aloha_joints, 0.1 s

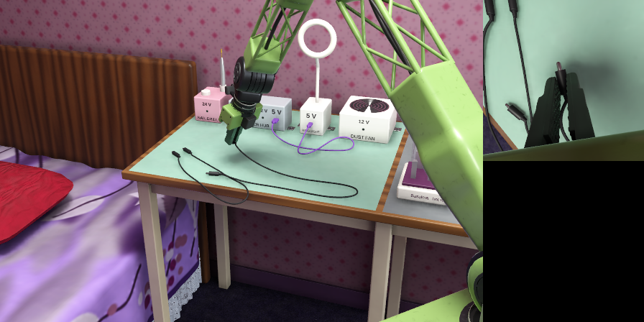R joints -7 41 104 23 12 -32, 939 133 54, 40 13 -91, 31 -95 0, 10. Torso joints 547. Camera -455 729 737, 82 -37 -44, -42 -90 -3
[-0.128, 0.709, 1.813, 0.404, 0.209, -0.566, 0.10, 0.547]

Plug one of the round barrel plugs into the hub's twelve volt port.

[-0.121, 0.712, 1.786, 0.159, 0.214, -0.220, 0.00, 0.547]
